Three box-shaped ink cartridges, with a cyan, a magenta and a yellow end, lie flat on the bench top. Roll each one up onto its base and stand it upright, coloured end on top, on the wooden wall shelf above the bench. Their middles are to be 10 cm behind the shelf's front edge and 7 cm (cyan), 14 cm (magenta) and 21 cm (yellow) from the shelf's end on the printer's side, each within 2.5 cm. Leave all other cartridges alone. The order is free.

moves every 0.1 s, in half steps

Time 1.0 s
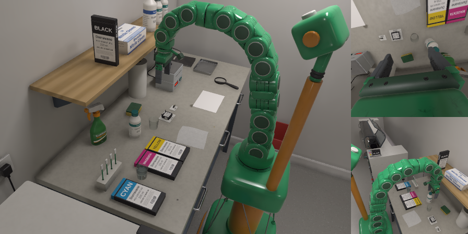C537 R498676565500600500463500407094e557590539

R500500500500500500466
R498508490
R496520472
R493536449
R492548428
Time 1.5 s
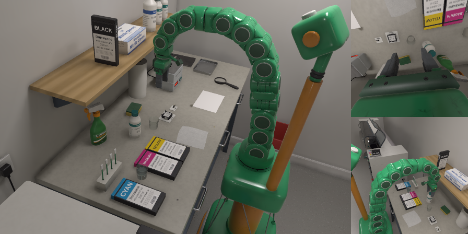C537 R497682557500600500463500407060e555591535

R488554419
R487556417
R489556416
R486554418
R490556418500498500500
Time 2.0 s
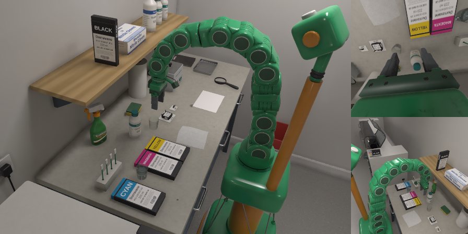C537 R493698534500600500463500407060e550597520

R488556419
R487554421
R488556425
R489558427
R492558428
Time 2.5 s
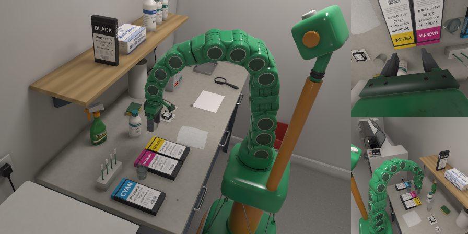C537 R490714513501600501464501407060e543604505

R491556433
R489554438
R491556443498498501500
R493560449
R493560460
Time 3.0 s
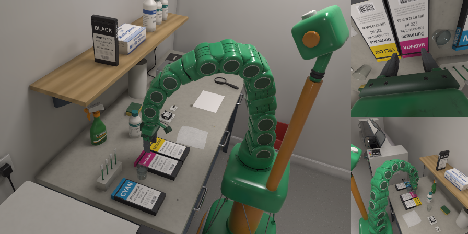C537 R488730498500600500465500406060e535614494

R497558469
R499540481
R499516492
hold
hold
R501502502
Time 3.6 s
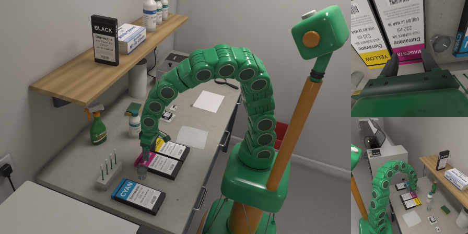C537 R487737494500600500465500406060e531619491

R501516502500502500500
R501530502
R501530502
R498522501
R498518501
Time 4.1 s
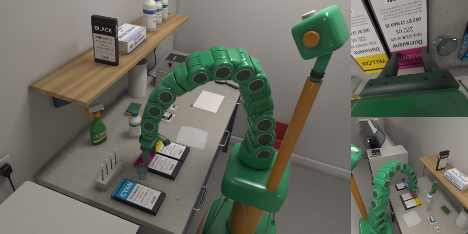C537 R488743494501600500464500407060e528623491

R502516499
R515508494
R534508487
R550508481
R562508476
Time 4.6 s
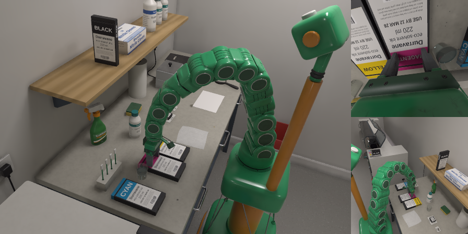C537 R493744492500600500464500407060e532622489

R565508473502498499500
R564508471500494500500
R568508470502488499500
R567508468501484497500
R564508467499480498500
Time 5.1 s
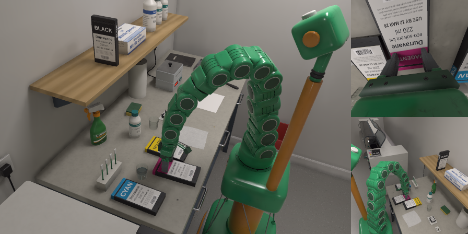C537 R509744485499600500470500405060e544619484

R564508465502476499500
R563508463502472499500
R561508464499470498500
R560508466501470497500
R552508469502474499500
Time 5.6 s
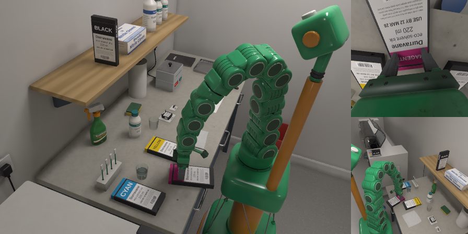C537 R525745476500600500494500400060e556617479

R538508477500482500500
R523508487500488500500
R510508494
hold
hold
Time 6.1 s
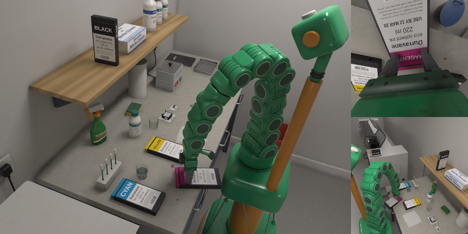C537 R532745471500600500506500400060e559616478

R505484496504500500500
R507462495506500500500
R505468496504500500500e525480497
Re498492516
Re485496523
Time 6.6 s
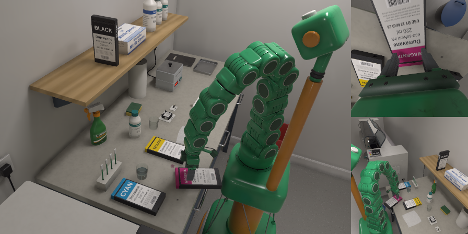C537 R533739471500600503506503400060e564613477

Re484498525
Re485498527
Re485498527
Re485500527
Re487500527
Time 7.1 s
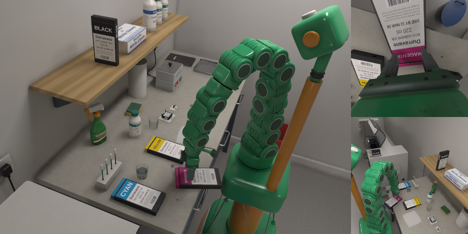C537 R533739471500600503506503400060e560612484

R505496496506500500504
R517490489522500500500e523498438
R526488484532500500500
R530490484535500502500
R530492482535500502500
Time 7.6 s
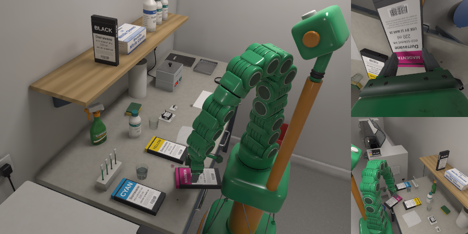C537 R537737468498597523506523403064e567613468

R530492482537500501500
R526492479535500502500
R529490480535502502500
R530492482537502501500e527532415
R529490480535500502500e517534423
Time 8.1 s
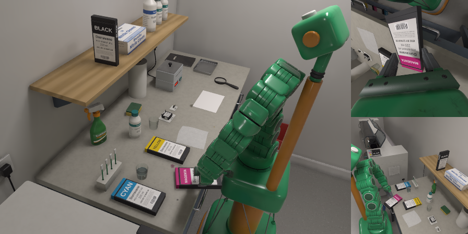C537 R546735463497584555504555416064e579620440

R529490480534500500500e518536424
R528492483536500499500e512542425
R526496484537500501500e503546430
R523498483535502502500e501552429
R522502485535502502500e507560429
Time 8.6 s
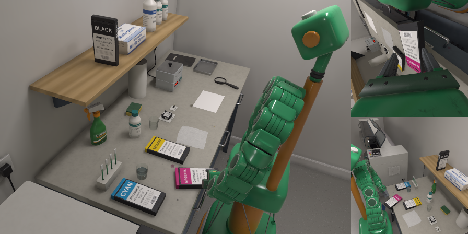C537 R553733458496561579503579439064e583632420

R523506487535500502500e511570427
R518512487535500502500
R514520491535500502500
R511528496537500501500
R507540497535502502500
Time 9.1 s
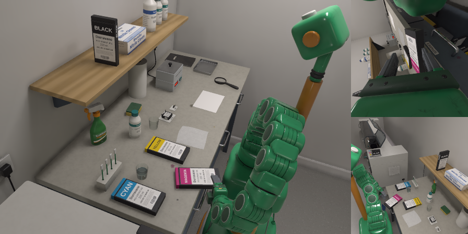C537 R557737455495531595502595469064e585655401

R504542500530502501500
R501540504526500501500
R500528504519500499500
R500512500
R499504498500500500500
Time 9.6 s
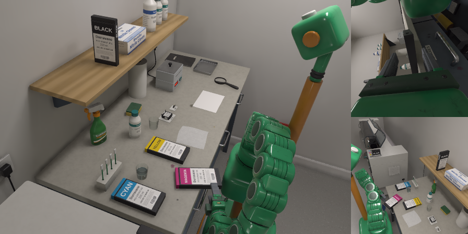C537 R558746455495510599501599490064e582675392

hold
hold
R500502517
R500506534
R499506541
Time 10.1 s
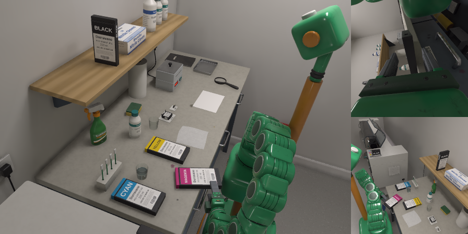C537 R558747460495511599501599489064e582676393

R497504544
R497506544
R499506541
R500504534
R499504526e494504507
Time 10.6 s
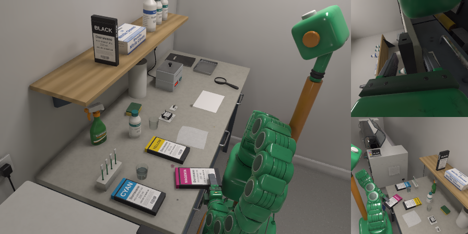C537 R557748470495511599501599490064e581678397

R499502513e493500505
Re498498501
hold
R500498500500500500460
R500498500500500500460
R500500500500500500460
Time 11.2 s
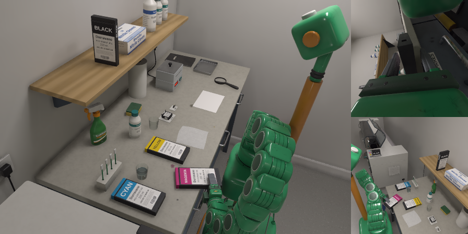C537 R557748472495511599501599489048e580678397

R500500500500500500460
R500500500500500500467
hold
hold
hold
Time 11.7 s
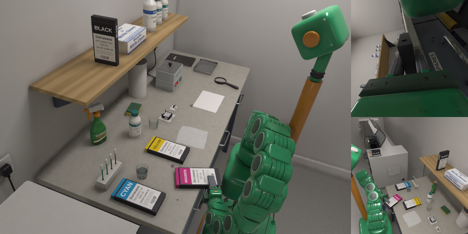C537 R557748472495509599501600491031e580678397

Re494492502
Re484490504
Re476488505
Re474486506
Re475488507
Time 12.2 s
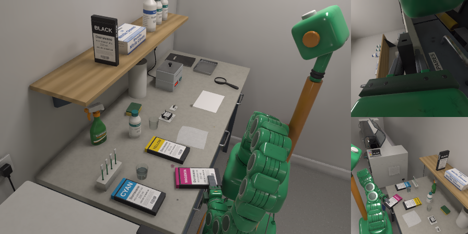C537 R557748472495509599501600491031e576677397

Re475488507
Re474488510
Re474488510
Re475490512
Re475490512
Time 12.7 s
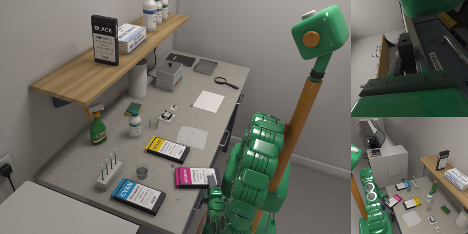C537 R557748472495509599501600491031e569676399

Re475490514
R500502500e474490516
Re475490518
Re475492518
Re475494518
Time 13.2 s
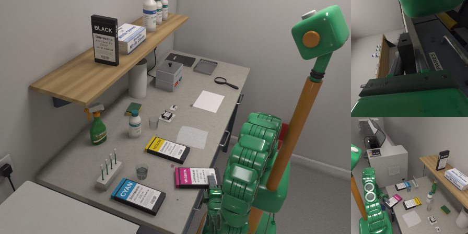C537 R557748472495509599501600491031e563675402

R500496500496500501500e480488521
R498470501e490462525
R494440500496500501500e501434530
R478418500496496506500e507414536
R463406499496494512500e511406541
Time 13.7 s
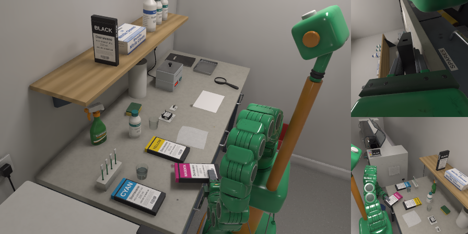C537 R555737472494513599499599487029e561661410

R449406500493492515500e513406544
R439412502492490518500e515412546
R434414502493488520500e519418544
R434414502491488521500
R434414502490488519500
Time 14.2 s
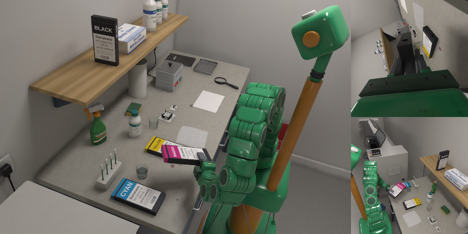C537 R539713472482521596485596476029e565636424

R434414500491488521500
R432414500491488521500e521438543
R432414500491488521500e518442547
R432412500489488521500
R432414500489488521500
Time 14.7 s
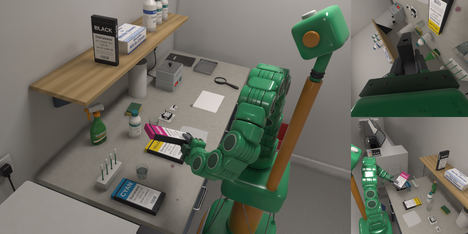C537 R520689473468527591472589464029e571617438

R430416503490488523500
R429414506488486524500e520458542
R427416506488484524500e519460544
R427418506487484527500e518464542
R428416508485484527500
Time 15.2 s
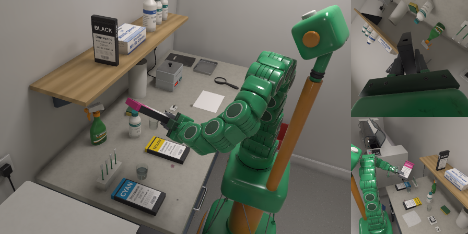C537 R501667474452530582460576449029e576605450

R427418511485484529500
R427422511484484530500
R430426512484482530500
R433432515484482530500e511482541
R436440516484482530500
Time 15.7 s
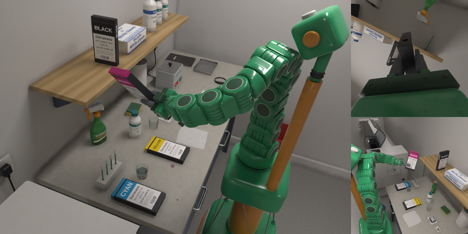C537 R484648478435528570452557433029e580597461

R440446517482482531500e506490538
R443452520482482531500e505492536
R448460522484482530500e508498527
R452466525484482530500e508504521
R454470526481482529500e503506518
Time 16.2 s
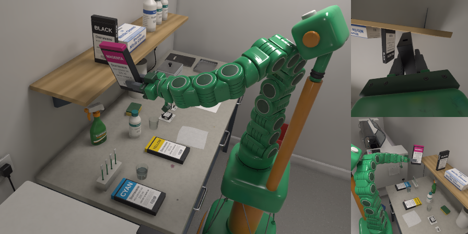C537 R467633484417517553452528417029e581596470

R454472524481482529500e501512508
R455472523483482528500e499520492
R458476525484484525500e497526482
R467484521486488520500e491522486
R476490516489490515500e488512502
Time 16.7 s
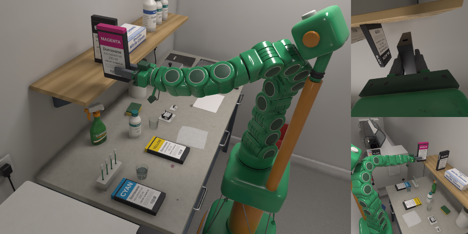C537 R457626491408504540460505408029e580600469

R488496507495494508500e490504508
hold
R500498500
hold
R494500502
R476504509
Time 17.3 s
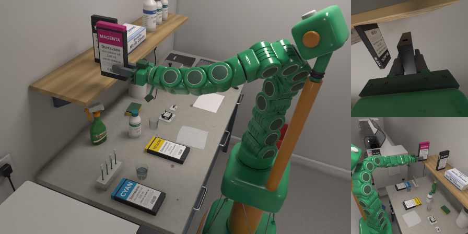C537 R454625492407500537463500407029e579600471

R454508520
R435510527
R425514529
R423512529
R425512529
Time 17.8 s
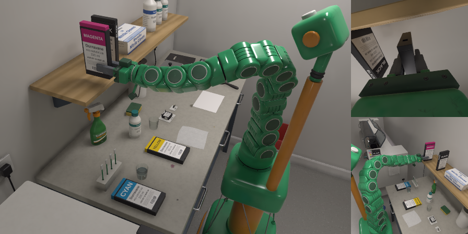C537 R437628499407501537463500407029e562603474

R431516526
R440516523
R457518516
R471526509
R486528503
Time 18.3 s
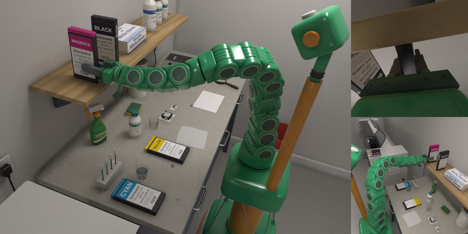C537 R423633504407500537463500407030e547608477

R496524501
R500514500
R500510500500500500527
hold
hold
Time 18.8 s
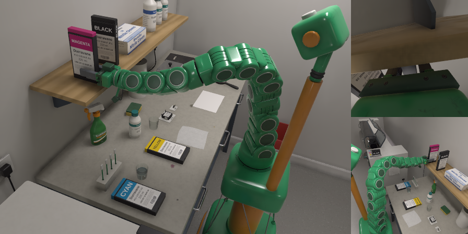C537 R422637505407500537463500407047e546609477

hold
R500496500500500500500
hold
hold
R506500498
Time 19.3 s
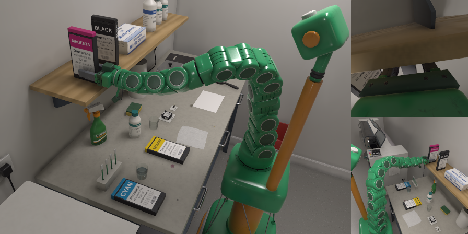C537 R422637505407500537463500407057e546609477

R526496490
R548492480
R571490473499500498500
R587496469498500494504
R590510478494502483500e587468497
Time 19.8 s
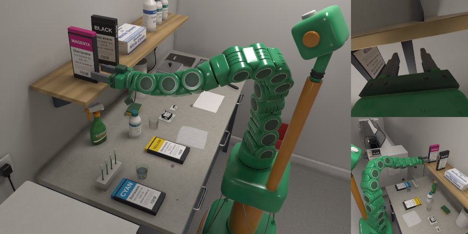C537 R437636499407501536464500407057e561606472

R585526487488502475500e579460521
R573540496486500469500e558456546
R561542502486500465500
R553546503486502463500
R549546505486502465500
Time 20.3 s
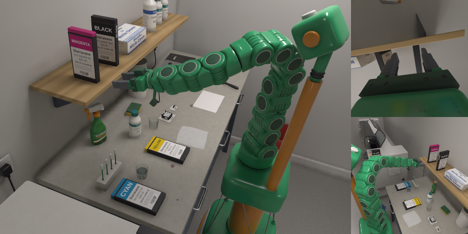C537 R456645498412531535463500407061e575595486

R550548509486500465500
R549550509486500465500
R547554512486502465500e484500598
R547560510486502465500
R546564513486500465500
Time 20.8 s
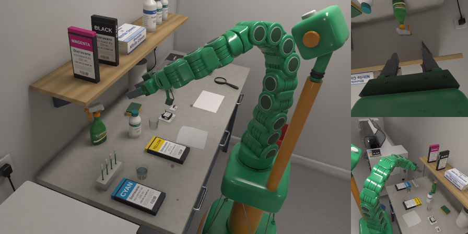C537 R469659500426561529464500407061e573593512

R547566516486500465500
R546570519485502465500
R543574522486502465500e466536573
R540580525486502465500e461546573
R539582528486502465500
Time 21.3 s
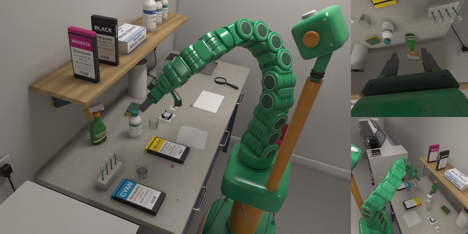C537 R480676505447582520464500407061e566601531

R534578528488502468500
R531574525489500472500
R529578525489500472500e469554548
R529586530489500472500
R530590529489500472500e469542531
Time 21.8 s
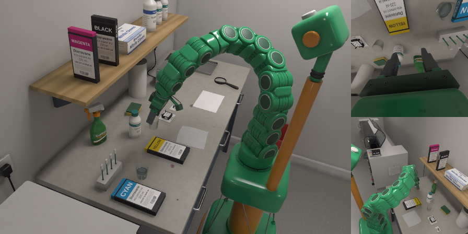C537 R490701513475596509464499407061e558615545

R530588529492502473500e467534521
R528586528493502475500e465530515
R524582523491500478500e467536519
R518580519493500481500
R514576514495500487500
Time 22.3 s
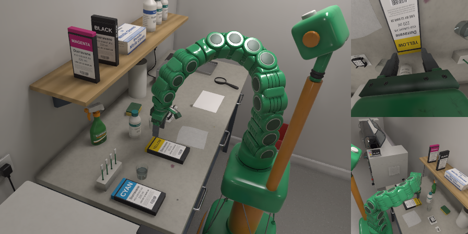C537 R497725519497600502464500407061e549625551

R507570508497500493500
R503560503
R501532502
R500508500
hold
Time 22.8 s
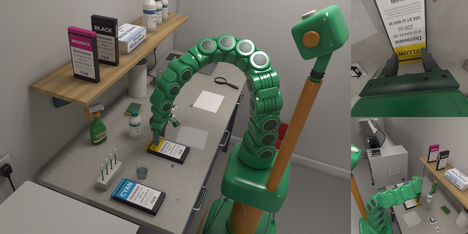C537 R497737520500600500463500407061e544631551

R502500499
R502504499
R499516498e493514505
R499530498
R501530497
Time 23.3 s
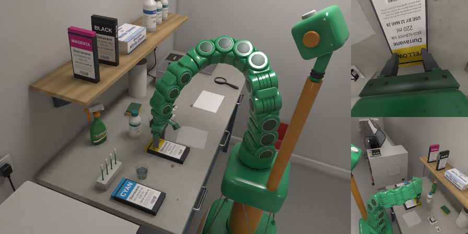C537 R498742520500600500464500407061e542634552

R502524499
R499518498
R499514498
R506510489500496500500
R516510475500492500500
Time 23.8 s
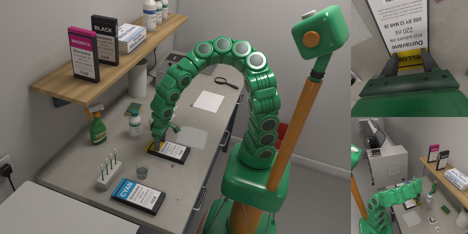C537 R499745518500600500466500406060e541635551

R527510460500490500500
R536510448500488500500
R542510443500486500500e502496465
R544510440500484500500e502498465
R542510441500484500500
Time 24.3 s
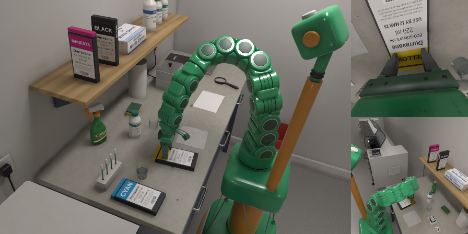C537 R508745506499600500476500403060e542632543

R542510441499486498500
R544510440499486498500
R542510441500484500500
R542510441500484500500e499496453
R542510441500486500500e499498453
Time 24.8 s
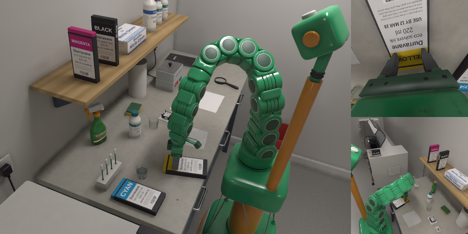C537 R520745489500600500490500400060e544629531

R544510440500484500500
R544510442499484498500
R542510443500486500500
R538510447500486500500
R531510458499488498500
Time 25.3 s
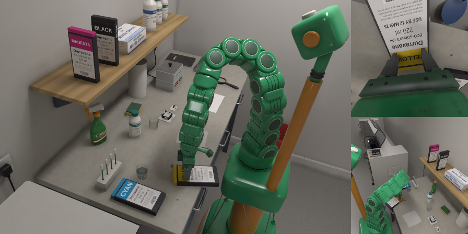C537 R530745474500600500504500400060e545627518

R521510471500492500500
R511510485
hold
hold
R505486496504500499500e503498501
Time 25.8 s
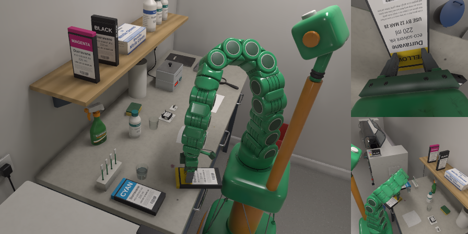C537 R532744472500600500506500400061e545627515

R507466495506500500500e511488502
R503470497504500500500e515478490
Re512474474
Re512476470
R500498500e512478470
